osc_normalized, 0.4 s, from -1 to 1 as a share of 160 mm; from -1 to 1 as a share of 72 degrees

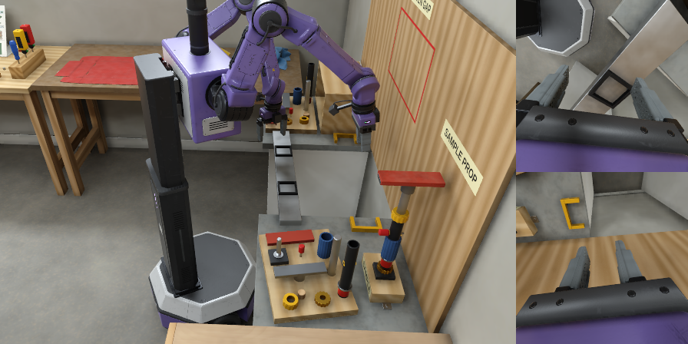R 440 -421 1074, 16 -5 -99, 34 94 0, 40. L 330 5 888, 0 0 -100, 100 5 0, 94. Base. Camera -339 -1308 1808, 34 72 -60, 91 -41 1

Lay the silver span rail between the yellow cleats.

[-0.007, -0.005, 0.002, -0.001, 0.000, -0.004, 0.14, 0.000, -0.002, 0.002, 0.000, 0.000, 0.000, -1.00, 0.001, 0.000, -0.175]
